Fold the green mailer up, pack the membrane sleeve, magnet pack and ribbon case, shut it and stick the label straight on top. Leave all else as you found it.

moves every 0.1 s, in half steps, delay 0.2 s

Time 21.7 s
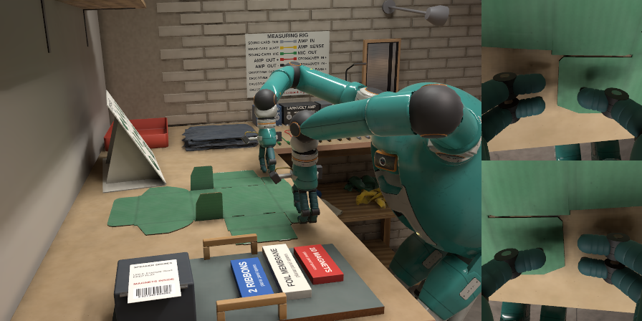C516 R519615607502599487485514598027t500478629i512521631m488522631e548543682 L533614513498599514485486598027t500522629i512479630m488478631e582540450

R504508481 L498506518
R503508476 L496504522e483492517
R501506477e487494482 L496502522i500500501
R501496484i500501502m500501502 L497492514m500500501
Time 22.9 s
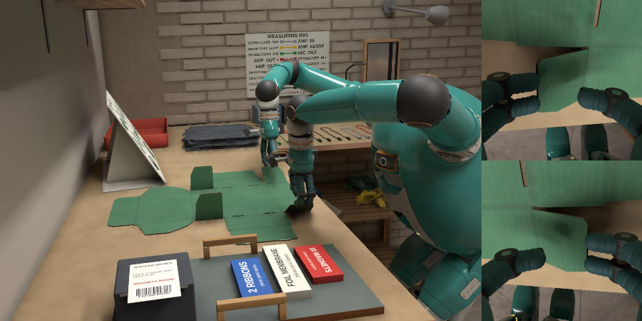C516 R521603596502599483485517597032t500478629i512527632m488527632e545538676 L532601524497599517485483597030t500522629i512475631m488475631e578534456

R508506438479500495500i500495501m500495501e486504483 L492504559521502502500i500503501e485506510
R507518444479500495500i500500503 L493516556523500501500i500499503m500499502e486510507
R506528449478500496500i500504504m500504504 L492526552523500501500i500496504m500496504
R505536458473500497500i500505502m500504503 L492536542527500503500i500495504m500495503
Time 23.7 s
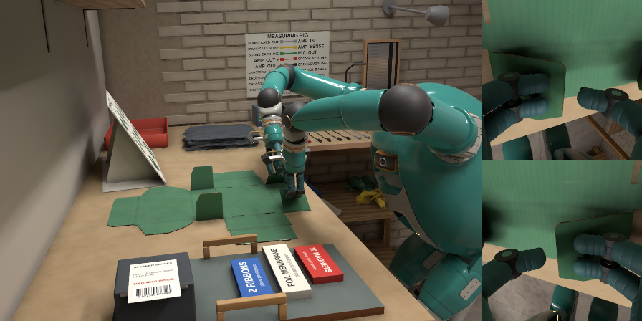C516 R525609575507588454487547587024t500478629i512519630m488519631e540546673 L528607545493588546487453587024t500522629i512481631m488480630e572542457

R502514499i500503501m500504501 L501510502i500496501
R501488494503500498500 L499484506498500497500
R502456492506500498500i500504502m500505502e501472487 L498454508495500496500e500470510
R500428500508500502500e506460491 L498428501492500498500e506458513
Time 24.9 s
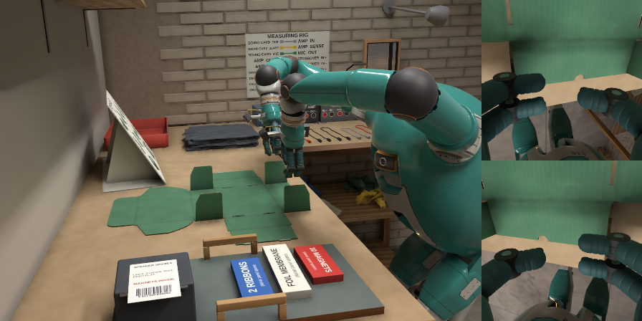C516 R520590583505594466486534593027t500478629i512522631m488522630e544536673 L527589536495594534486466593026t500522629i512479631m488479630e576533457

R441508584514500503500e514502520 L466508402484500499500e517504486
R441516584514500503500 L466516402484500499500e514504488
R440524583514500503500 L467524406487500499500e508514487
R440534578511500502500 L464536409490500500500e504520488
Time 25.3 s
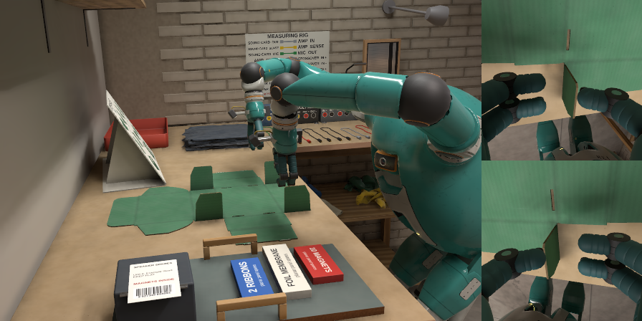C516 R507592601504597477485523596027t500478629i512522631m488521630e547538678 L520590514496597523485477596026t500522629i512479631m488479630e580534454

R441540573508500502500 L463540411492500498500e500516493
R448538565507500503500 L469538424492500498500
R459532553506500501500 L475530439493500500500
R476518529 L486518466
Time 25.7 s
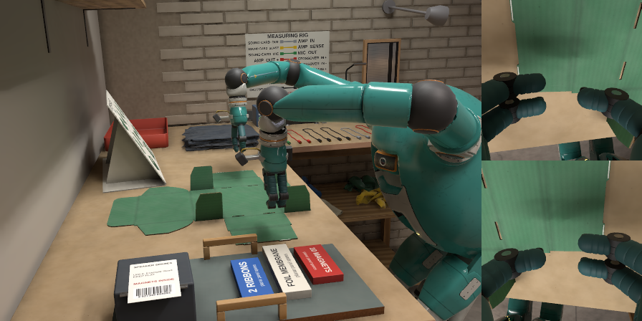C516 R494599618503599484485516598027t500478629i512522631m488521630e547541680 L513598494498599516485484598026t500522629i512479631m488479630e581538452

L495506489
hold
hold
hold
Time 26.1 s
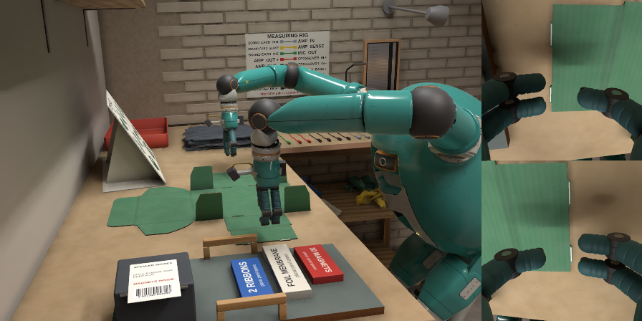C516 R490603624502599486485514598027t500478629i512522631m488521630e546543680 L510601487498599514485486598026t500522629i512479631m488479630e580540451

R500500500
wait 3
R500526500 L501526502
R500552500 L501552502
R500558500 L503558501
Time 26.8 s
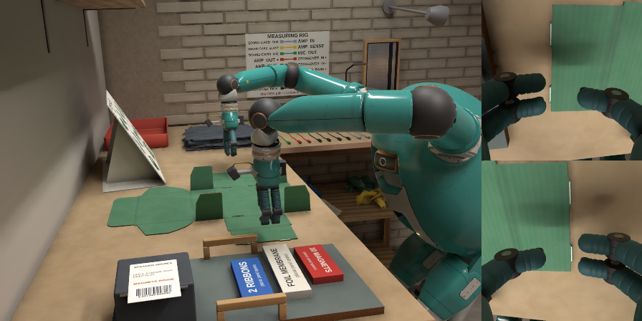C516 R490605624502599486485514598027t500478629i512522631m488521630e546543680 L510603488498599514485486598026t500522629i512479631m488479630e580540451

R499548498 L503548501
R501538497 L501538502500498500500
R501528497 L499528503
R502514492 L498516508
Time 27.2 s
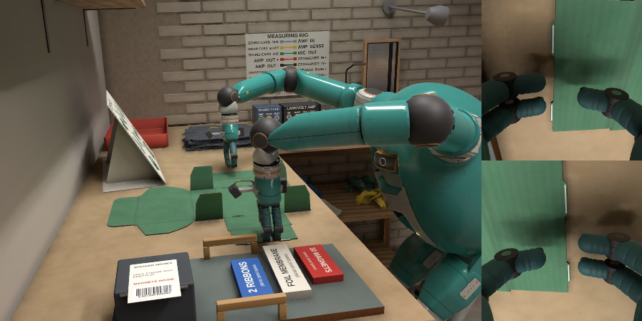C516 R490615624503599486485514598027t500478629i512522631m488521630e545547680 L511613488498599514485486598026t500522629i512479631m488479630e579544451

R503508483 L497506517
R503506476m500500501 L496504522
R503504476 L496502522
R503488483 L499486516
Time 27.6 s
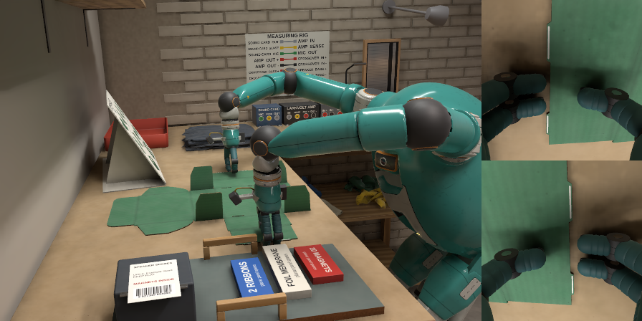C516 R490617621502599486485514598026t500478629i512521630m488521630e544548679 L510616490498599513484487598026t500522629i512479630m488479630e577545452

R504472485e500484493 L499468516e499484506
R503458483 L497458517e500480507
R504454478498498501500i500495498m500494498 L498456521i500505498m500505498e498482508
R505460472496498501500i500493498m500493498 L498460528506502501500i500507498m500507498e497482509
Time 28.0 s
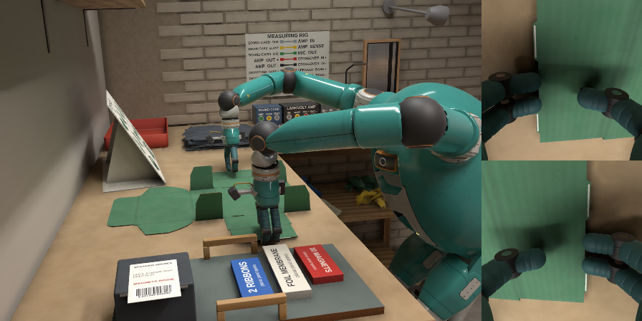C516 R491612619502599487485513598031t500478629i512526632m488526632e544545678 L510610493498599513484487598031t500522629i512474632m488474632e577542453

R504464468492498498500i500492497m500491497 L496462532508502502500i500508497m500508497e496488508
R507468461492498498500i500490497m500490497 L495468538508502502500i500510497m500510497
R508476458492500498500i500489497m500489497 L494476541507500500500i500510497m500510497
R504490468i500489497m500489497 L494490531i500510498m500510498
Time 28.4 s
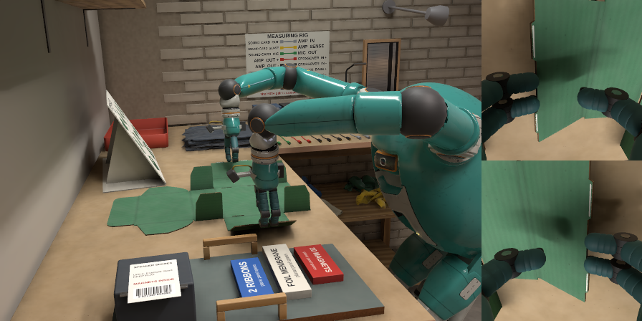C516 R491603614502599484485516597031t500478629i512526631m488526631e544542676 L509602498497599516485483597030t500522629i512475631m488475631e577539454

R503502486m500492499 L497502514
R500500507i500496501 L502498492503502501500i500504501m500504501
R498490521i500499502m500499502 L502488479i500501502m500501502
R499474513i500503502m500502502 L501474487i500497502m500497502
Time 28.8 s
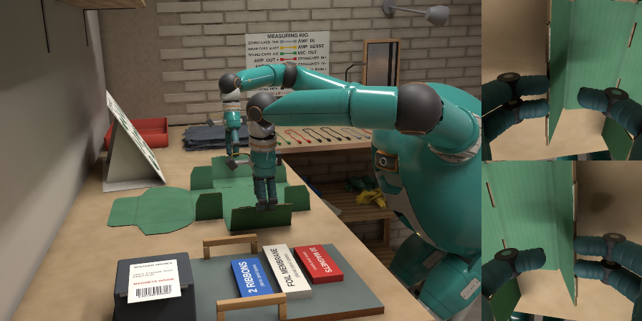C516 R492601612503598482485519597021t500478629i512516628m488516628e543542676 L509599500497598518485482597021t500522629i512484628m488484628e576539455

R501462494i500505501m500505502 L501462504i500495501m500495501
R504454478i500505501m500505501 L498452521i500495501m500495501
R504450471 L494450531
R502466479 L496468522
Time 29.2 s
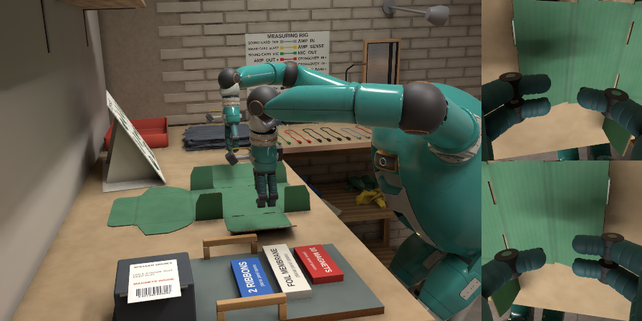C516 R492595612503598481485519597023t500478629i512519630m488518630e544540675 L509593499497598519485481597024t500522629i512481630m488481630e577537455

Rm500501500
L500500500
hold
hold
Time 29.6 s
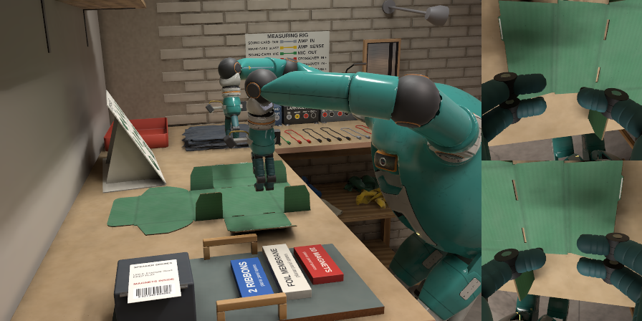C516 R492589609503598481485519597026t500478629i512521630m488521630e543538673 L508587503497598519485481597026t500522629i512479630m488479631e575535457

hold
hold
L501500497
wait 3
R507498478503498501500t500492501i500509500m500508500 L520500515503500498500
R513496455t500487505i500517508m500517508e488486472 L543498531508498494500e516494489
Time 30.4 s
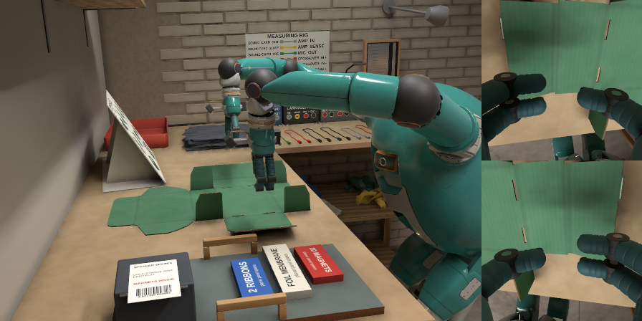C516 R492589609503598481485519597026t500478629i512521630m488521630e543538673 L508587503497598519485481597026t500522629i512479630m488479631e576535457

R517494440506500501500t500483512i500524516m500524516 L561496538512498492500e524490486
R518494434507502500500t500480515i500520514m500520514 L568496545513500491500
R518496434506500501500t500485511i500511508 L570496549513500491500
R517496433506500501500i500504502 L570496549513498491500
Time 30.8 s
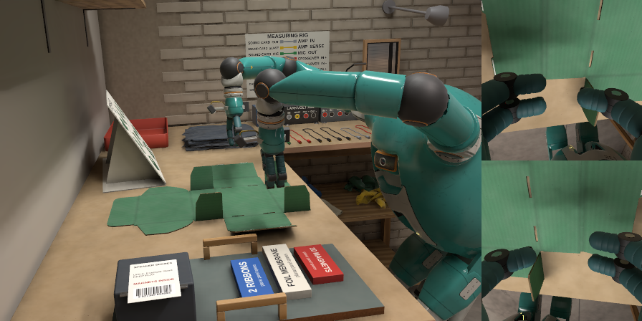C516 R496588597503599485485515598067t500460640i512544644m488544644e539535665 L520587512501597526483474595026t500522629i512479630m488479631e580534454

R518496434506500501500i500501501m500501501 L570498549512498489500
R516498435506500501500 L569500547512500489500
R515504444506500501500 L565508548510500490500e514496493
R514514449506500501500 L560516548510500490500
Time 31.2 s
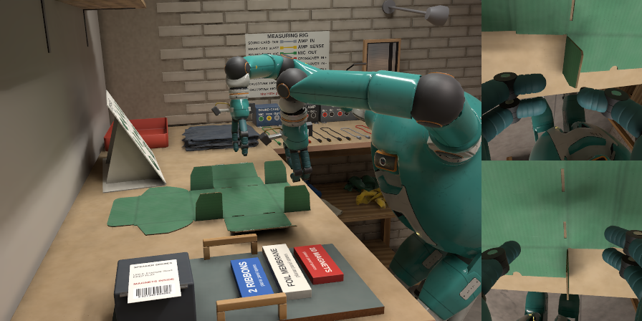C516 R500587582502599489484511598080t500451646i512548646m488548646e535533654 L536586523507593535480467592026t500522629i512479630m488479631e585534451

R511526456506500501500e489498456 L553528548508500490500
R509534460506500501500 L546538549505500489500
R508542465507500503500 L536542545503500491500
R507548471507500503500 L528540537502500492500
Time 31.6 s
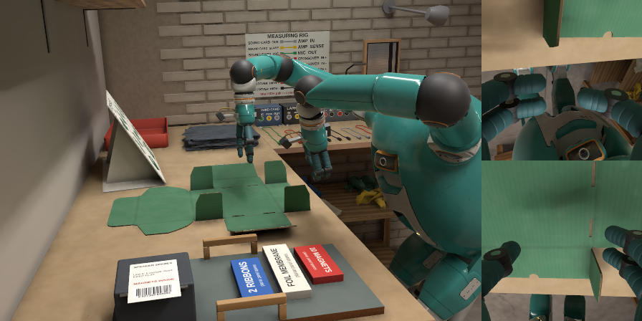C516 R502592572501600494484506599079t500451646i512548647m488548647e533533644 L548592534514591540478463590026t500522629i512479630m488479631e584535451

R506550474507500500500 L515538526
R505550475507500500500 L503538518501500497500
R504548478506500501500 L490538510
R504542481504500502500 L485538506
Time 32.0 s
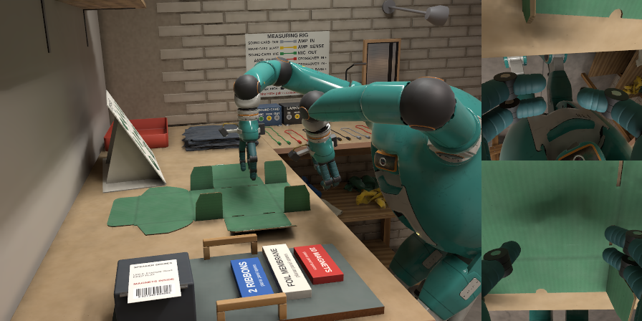C516 R504603566500600500484500599079t500451646i512548647m488548647e530537636 L551601541518590541476464590026t500522629i512479630m488479631e579537454

R502534489 L484526501
R502528496 L487514499e493502505
R500526500 L487506499e496494505
R500524500 L487504499e497498502
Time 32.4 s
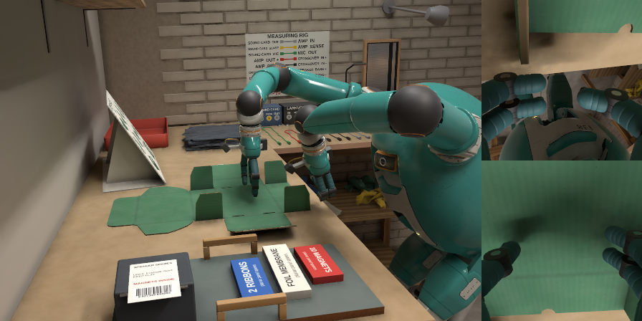C516 R505611563499600502484498599079t500451646i512548647m488548647e529541633 L548607541518589541476464590026t500522629i512479630m488479631e575539455

R500524500 L487506499
R501534502 L488506496
R499536503 L485494496
L483482497
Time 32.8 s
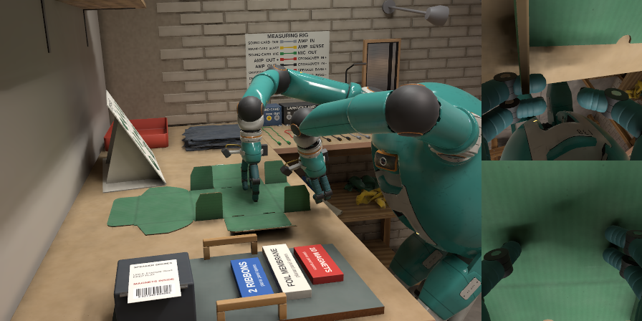C516 R505613563498600500484499599079t500453645i512549646m488549646e529542633 L546608541518590541476464590026t500522629i512479630m488479631e574540456

Rt500497501 L481476496
Ri500498501m500498501 L478474496
L476476497
R499534503503500498500t500497501 L473476497
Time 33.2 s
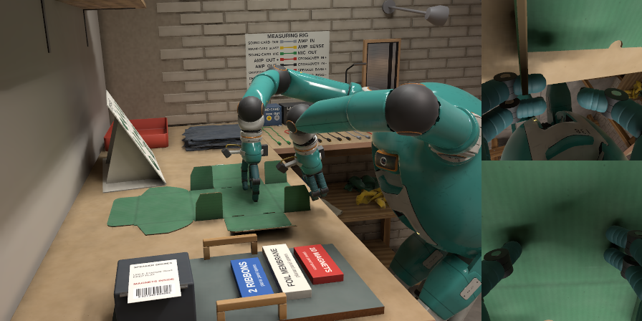C516 R505613563499600500484499599079t500453645i512549646m488549646e529542633 L543604540518590541476464590026t500522629i512479631m488479631e574538456

Ri500498501 L471476496
Rt500496501m500498502 L468478496
L464482493
Ri500497501m500497502 L461484493
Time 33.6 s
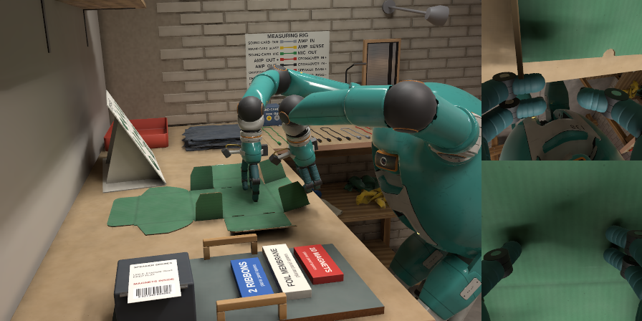C516 R505613563499600500484499599079t500453645i512548646m488548646e529542633 L539598540518589541476464590026t500522629i512478631m488479631e573538458

L461488493i500501499
L459492494i500501499
Rt500496500 L457494494e487494516
Rm500498501e498508497 L454498493
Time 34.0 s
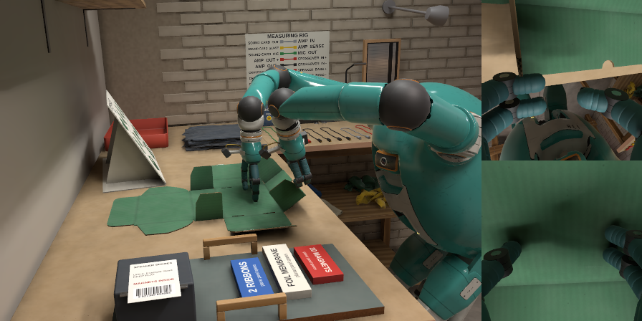C516 R505612563499600501484499599079t500452646i512548647m488548647e529542633 L532595538518590541476464590026t500522629i512479630m488479631e571538460

Rt500495501 L453502491
Rm500498501 L453508491i500499501
Rt500495501i500498500 L454514493
L454516493i500498502
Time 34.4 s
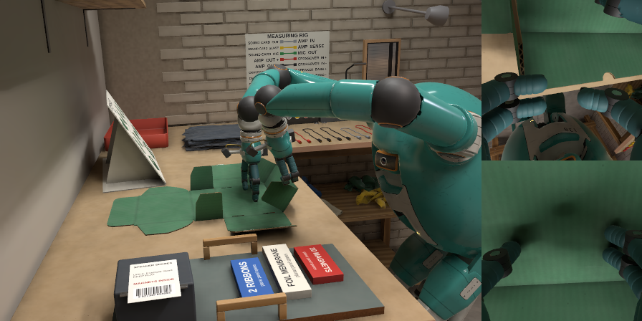C516 R505612563499600501484499599079t500452645i512548647m488548647e529541632 L524593537518590541476464590025t500522629i512480629m488479631e567537464

L458520492
L464522493i500497502
L478516496
L489506498499500503500i500497502
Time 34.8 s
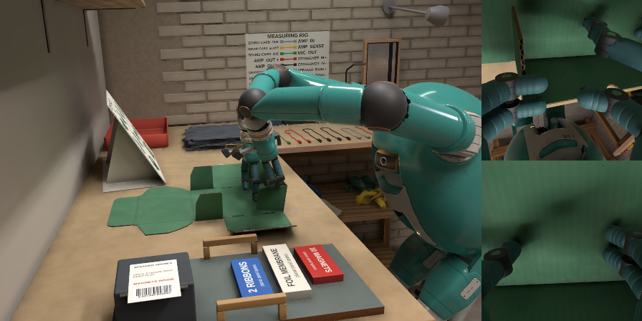C516 R505612563499600501484499599079t500452646i512548647m488548647e529541633 L514596536518590541476464590025t500522629i512481630m488479631e563540467

Rt500494500 L486486497499500513500i500497502
L473468497498500521500i500497502
L454468493499500523500
L433480491498500521500i500500499
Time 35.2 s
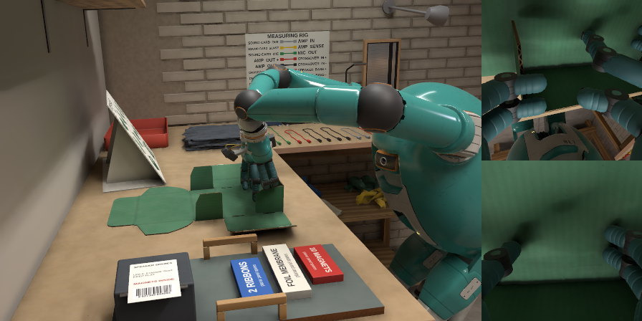C516 R505612563499600501484499599079t500452646i512547647m488548647e529541633 L512593535512591540478464591026t500522629i512479631m488479631e564538467

R500536500 L406486487497500524500i500501499e480496531
L384488483497500527500e471502542
L375490482495500528500e465508551
L375492482495500528500e464512557
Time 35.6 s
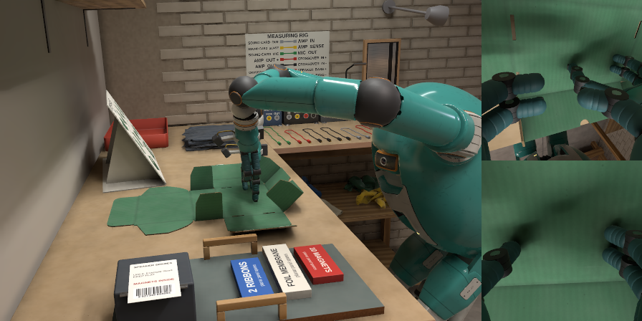C516 R505612563499600501484499599079t500452645i512547647m488547647e529541632 L492588532493593537486462592027t500522629i512478631m488479631e560538474

L392498485497500524500
L410510487498498521500
L423532487499498516500
Rt500494500i500499500m500499500 L434548489499500513500
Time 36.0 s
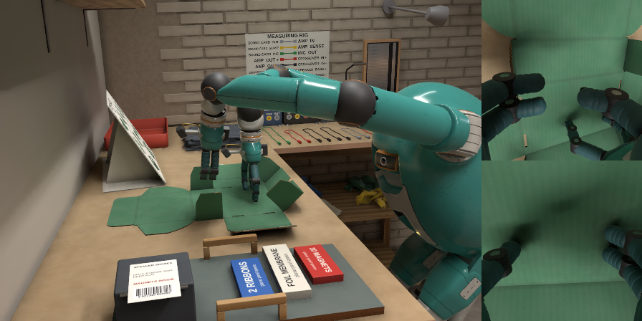C516 R505612563499600501484499599079t500452645i512547647m488547647e529541632 L469587529477591534492463593026t500522629i512478631m488479631e552541485

L448558492500500510500
L464560493499500506500
Rm500499501 L482562495
L496560498
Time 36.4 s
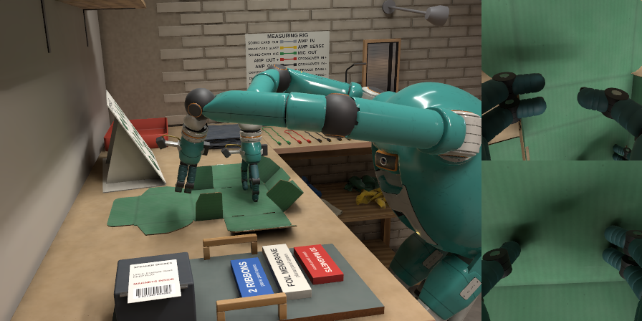C516 R505613563499600500484499599079t500452645i512548646m488548646e529541633 L458598527471590534495464593026t500522629i512478631m488479631e547550492

L501538497
Rt500493501
hold
Rm500498502
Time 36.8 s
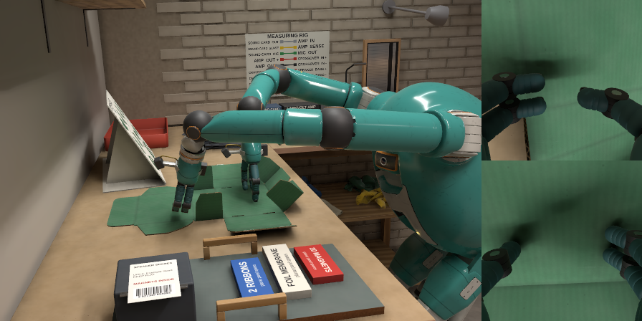C516 R505613563499600500484499599079t500452645i512548646m488548646e529541633 L458606527471590533495464593026t500522629i512478631m488479631e547554490

hold
Ri500499501
L494504499
L492506498
hold
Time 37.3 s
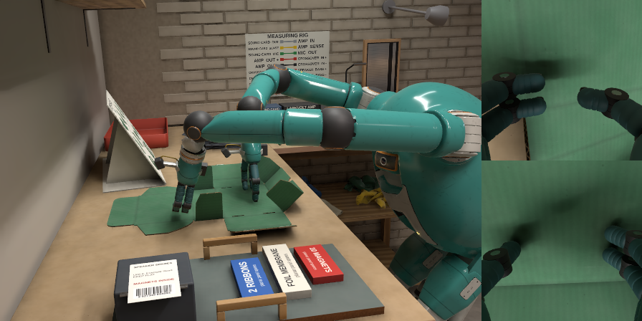C516 R505612563499600500484499599079t500452646i512547647m488548647e529541633 L458606526471590533495464593026t500522629i512478631m488479631e547554491

hold
Rm500499501
hold
Rt500492500 L502506499
L513512498500498500500
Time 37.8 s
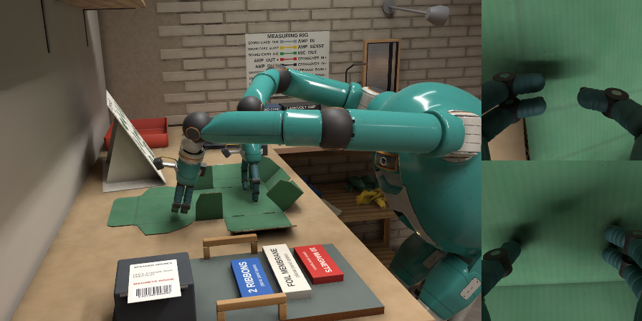C516 R505612563499600501484499599079t500452646i512547647m488548647e529541633 L457606527471590533495464593026t500522629i512478631m488479631e547554491

L520510498
L520500501
L516488501
L514482500
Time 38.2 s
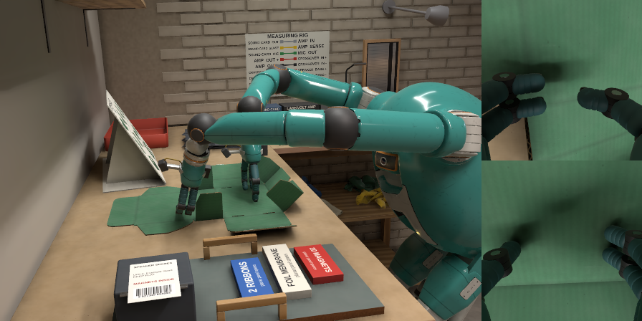C516 R505612563499600501484499599079t500452646i512547647m488547647e529541633 L462607527470589533495464593026t500522629i512478631m488479631e550552485

L516478501
L518476502
L524478503
L527480503e516472481
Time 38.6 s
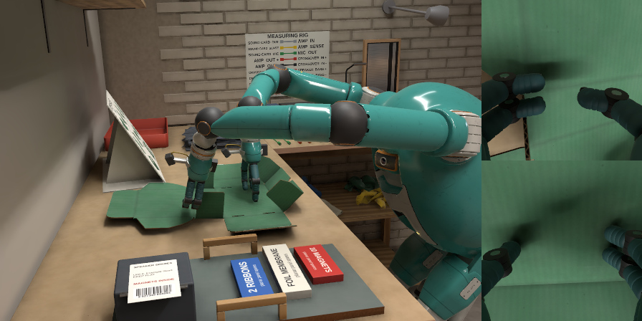C516 R505612563499600501484499599079t500452646i512547647m488547647e529541633 L465601527470589533495464593027t500522629i512478631m488478631e552548481

L527482503m500501499
L529484504
L532486504500500500500
Rm500500501 L535492505499500503500
